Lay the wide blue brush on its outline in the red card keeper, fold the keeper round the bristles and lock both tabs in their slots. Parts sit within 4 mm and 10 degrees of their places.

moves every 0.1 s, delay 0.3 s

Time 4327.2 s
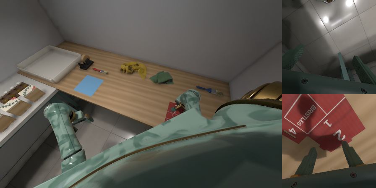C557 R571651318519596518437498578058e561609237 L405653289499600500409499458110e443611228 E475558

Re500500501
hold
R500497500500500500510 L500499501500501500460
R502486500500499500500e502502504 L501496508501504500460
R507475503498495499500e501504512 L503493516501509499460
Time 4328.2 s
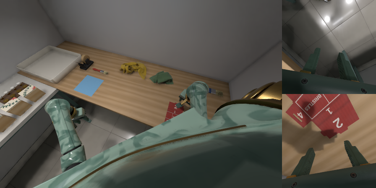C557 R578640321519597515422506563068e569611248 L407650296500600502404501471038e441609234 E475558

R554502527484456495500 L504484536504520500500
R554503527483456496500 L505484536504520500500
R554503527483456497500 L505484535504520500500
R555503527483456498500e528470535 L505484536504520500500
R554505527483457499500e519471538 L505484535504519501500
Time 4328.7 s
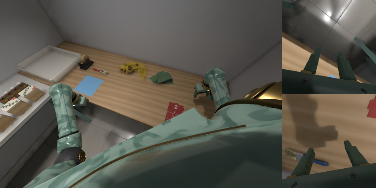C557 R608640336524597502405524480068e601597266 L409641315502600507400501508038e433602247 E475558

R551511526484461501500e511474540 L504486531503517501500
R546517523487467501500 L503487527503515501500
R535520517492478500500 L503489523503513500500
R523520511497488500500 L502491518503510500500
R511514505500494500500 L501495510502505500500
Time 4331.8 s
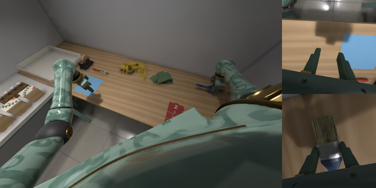C557 R635648353529595492473500404047e609582287 L412630340505599513415497553038e425587263 E475558

R437498488500487502500e491513488
R436498488500486502500e491512492
R436497487499486502500e490512496
R437497487499487502500e488512500
R436497488500487502500e485512503
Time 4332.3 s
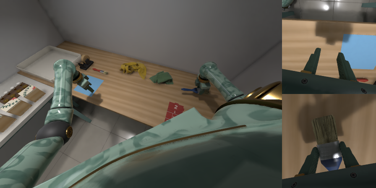C557 R601646347527596499498499400047e607589278 L412630341505599513415497553038e425587263 E475558

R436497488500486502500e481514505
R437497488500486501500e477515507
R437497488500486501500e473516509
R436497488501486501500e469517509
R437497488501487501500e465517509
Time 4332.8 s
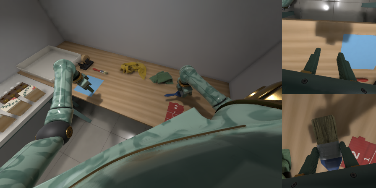C557 R567644340525597505524499403047e598596280 L412630341505599513415497553038e425587263 E475558

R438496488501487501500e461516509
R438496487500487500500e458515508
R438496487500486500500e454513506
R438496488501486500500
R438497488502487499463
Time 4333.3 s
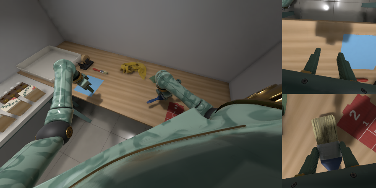C557 R533643333522597512548500412047e577605285 L412630340505599513415497553038e425587263 E475558

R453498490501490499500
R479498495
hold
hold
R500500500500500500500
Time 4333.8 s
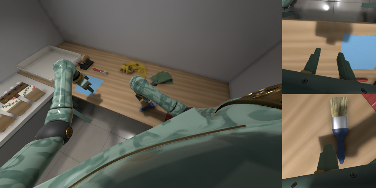C557 R507641328521596518564500423000e557609286 L412630341505599513415497553038e425587263 E475558

R503502500500501499540
R513506500500504499540
R525511501500508499540
R533515502501511499531
R535516503501512498500
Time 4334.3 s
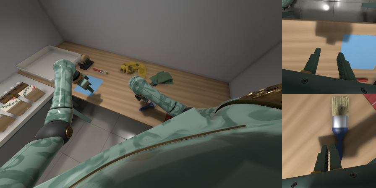C557 R509643328522596517562500422037e559609286 L412630341505599513415497553038e425587263 E475558

R531514502501510498500
R522511502501507499500
R511505501500504499500
hold
R499499499500500500500
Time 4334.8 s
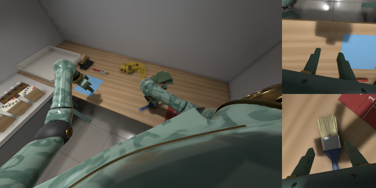C557 R524650329527595515547500412068e570607286 L412630341505599513415497553038e425587263 E475558

hold
R501503499
R501512499
R501519500500501500500
R501518500
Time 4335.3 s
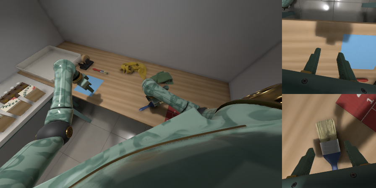C557 R526651329528595514545500411068e572607286 L412630341505599513415497553038e425587263 E475558

R500513499
R500507499500500501500
hold
hold
hold
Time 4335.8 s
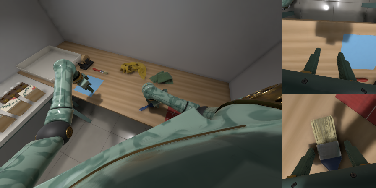C557 R526659329528595514545500410068e574606287 L412630341505599513415497553038e425587263 E475558

hold
R500499500500500500460
R500499500500500500460
R500500500500500500460
R500500499500500500490
R500499499500500500490
R500491500500500500490
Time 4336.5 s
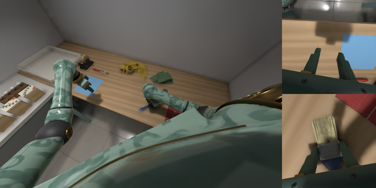C557 R526659329527595514545500410047e574606287 L412630341505599513415497553038e425587263 E475558

R499480500
R489473499500497500500
R477471499500494500500
R464477500500491500500
R453486499500488500500
R448491499500486500500
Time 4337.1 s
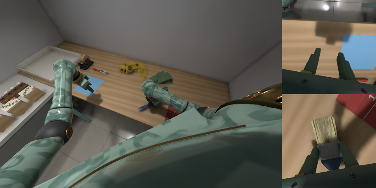C557 R524652329527595514546500411047e572607286 L412630341505599513415497553038e425587263 E475558

R448492499500486500500
R448491498500486501500
R448491498500486501500
R448491498501486500500
R448491498501486500500
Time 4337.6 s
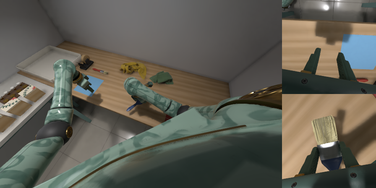C557 R497644329523595520567499426047e546607291 L412630341505599513415497553038e425587263 E475558

R455492499500488501500
R465494499500490501500
R480496499
R493499499500498501500
hold
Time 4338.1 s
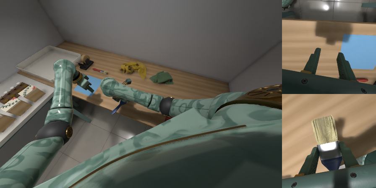C557 R470639328518595525583499444047e528599298 L412630341505599513415497553038e425587263 E475558

hold
hold
B500500497
B500501491
B500503483
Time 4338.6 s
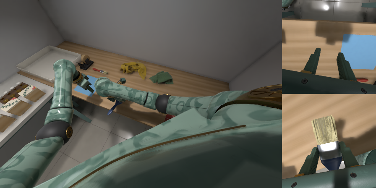C557 R466639328516595526585500447047e527598298 L412630341505599513415497553038e425587263 E475558

B501504476
R500499500 B501505468
B501506461
B501507455
B502508449
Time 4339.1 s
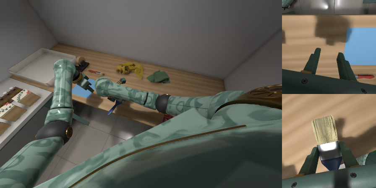C557 R467639328516595526585500447047e527598298 L412630341505599513415497553038e425587263 E475558

B502508442
B502509437
B502510433
B502511429
B502511425
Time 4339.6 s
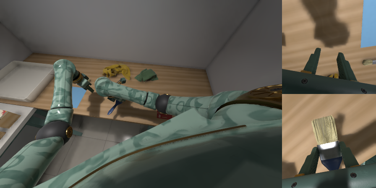C557 R467639328516595526585500447047e527598298 L412630340505599513415497553038e425587263 E475558

B503512422
B503512420
B503512419
B503512418
B503512418
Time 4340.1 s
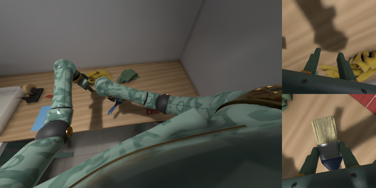C557 R467639328516595526585500447047e526598299 L412630341505599513415497553038e424587261 E475558

B502512418
B502512419
B503512421
B503512425
B502511428
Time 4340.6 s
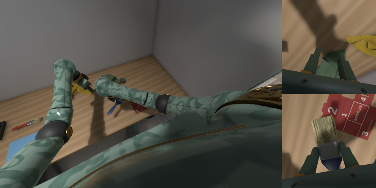C557 R467639328516595526585500447047e526598299 L412630340505599513415497553038e425587261 E475558

B502510432
B502509437
B502509442
B502508447
B501507453
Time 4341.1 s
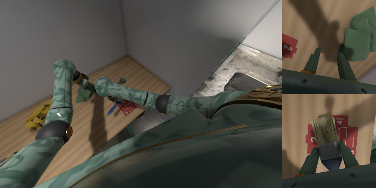C557 R467639328516595526585500447047e527598298 L412630341505599513415497553038e425587263 E475558

B501506461
B501505467
B501504474
B500503482
B500502490
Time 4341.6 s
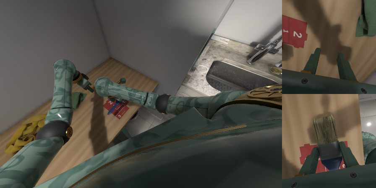C557 R467639328516595526585500447047e527598298 L412630341505599513415497553038e425587263 E475558

hold
hold
R489505489 L503510501
R477511477500501500500 L506520502500501500500
R468519467 L505524501
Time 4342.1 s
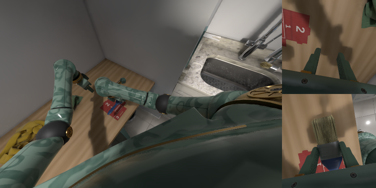C557 R467639328516595526585500447047e527598298 L412630341505599513415497553038e425587263 E475558

R465526463500501500500 L504523500501501501500
R473530472 L504523500
R484528484 L503522500
R493517493 L501513501
hold
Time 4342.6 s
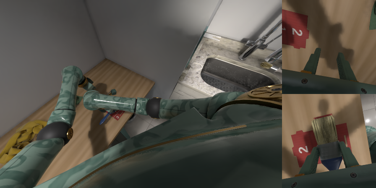C557 R452651313518595526584499446047e514595291 L415643341504599514416496554038e426588263 E475558

hold
hold
hold
hold
hold
L501499500
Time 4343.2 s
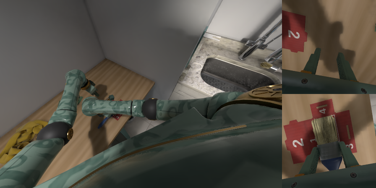C557 R450655311517595526584500446047e512594291 L415646342504599514416496554038e425588263 E475558

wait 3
R501508499
R501515499500501500500
R501511500
hold
hold
R500500500
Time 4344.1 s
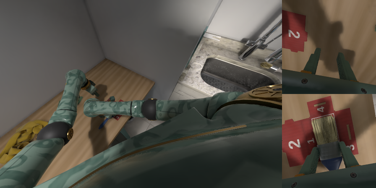C557 R450659311517595526584500445047e511594290 L415646342504599514416496554038e425588263 E475558

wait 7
R500499500500500500511 L501500499
R500500500 L503504497500501500500
R500498500 L506507496
R501490500500501501500 L506509496
R504483502498503503500 L506509495501500501500
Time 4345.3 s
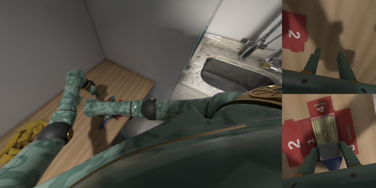C557 R450659311518595526584500445058e511594290 L416647341504599514416496555038e426589262 E475558

R514488513493512511500 L506509495e499507492
R524495524487521518500 L506509496
R530501529483526519500 L505509497
R528504529482526518500 L504509498
R519510520487519513500 L503509497
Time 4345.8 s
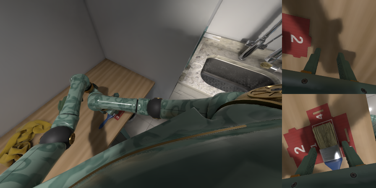C557 R456654316506599513572505431058e523598295 L419652339504599515416495555038e426592260 E475558

R510516511493510506500 L503509497
R504517504497504502500 L502510498501500500500
R502513501 L501511499
R501507500 L500507499
L500502499
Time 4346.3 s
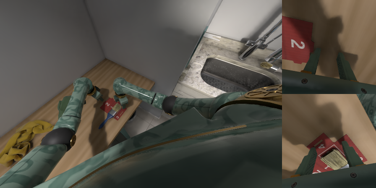C557 R464659326488599494548501412058e536601298 L420657338504599515416495555038e427593259 E475558

hold
hold
L503501499
R500505500500500500500 L505500498
L506500498
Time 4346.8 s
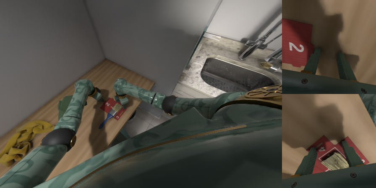C557 R464661326487599493548500412057e536601298 L420659338504599515416495555038e427593259 E475558

L504499498
L503497499
L503494499
L504489499
L505486498
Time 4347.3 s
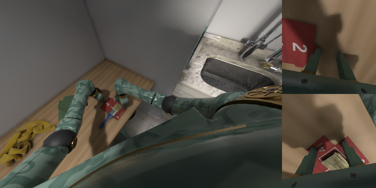C557 R464661326488599492548499412057e536601298 L422659337503599516416494555037e428594257 E475558

L507485497
L508486496
L510487495
L509489496
L501498502503501496500
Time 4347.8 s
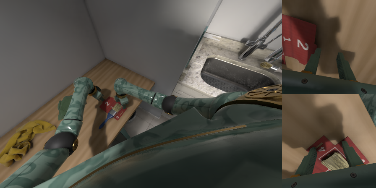C557 R464661326488599493548499412057e536601299 L423652336503599516416493555037e428596256 E475558

L492507507507501494500
L489516508509500493500
L491520506510500493500
L497517502511500493500
L502509498511500493500
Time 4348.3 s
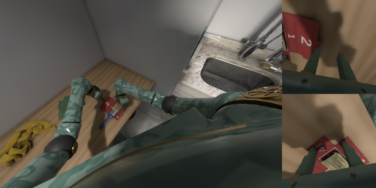C557 R464661326487599493548499412058e536601299 L423652337510597524417495555038e427598252 E475558

L503499498510501494500
L503492498508501494500
L506486496506501495500
L509483494505500497500
L513483491
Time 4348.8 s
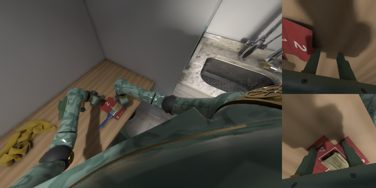C557 R464661326487599493548499412058e536601299 L423655337521589541417495555037e425603243 E475558

L516485488
L521490486
L523495485499501499500
L522500486
L519504488
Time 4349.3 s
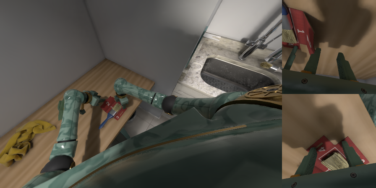C557 R464661326487599492548499412058e536601299 L430647332523586545416494554037e426606237 E475558

L513509492
L507513496500500500500
L503510498
hold
hold
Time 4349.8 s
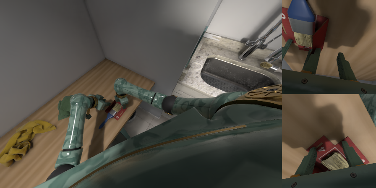C557 R464661326487599493548500412058e535601299 L439649326524586545417495555038e431610230 E475558

hold
hold
hold
L499501501
hold
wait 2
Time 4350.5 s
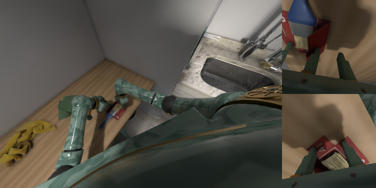C557 R464661326487599493548500412058e536601299 L440650326524586545417495555038e432610229 E475558

L496508503
L492515505
L490517506
L490515506
L494511504
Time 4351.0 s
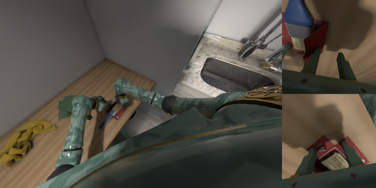C557 R464661326487599493548500412058e536601299 L438653327524586545417495555038e431609230 E475558

L500507500
L503503498
L503500498500499500500
L503498499
L503496499
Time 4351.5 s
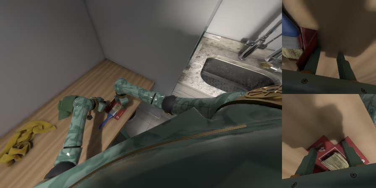C557 R464661326487599493548499412058e536601299 L436658328524586545417495555037e430609232 E475558

L503495499
L503495499
L504495498
L505495498
L506496497
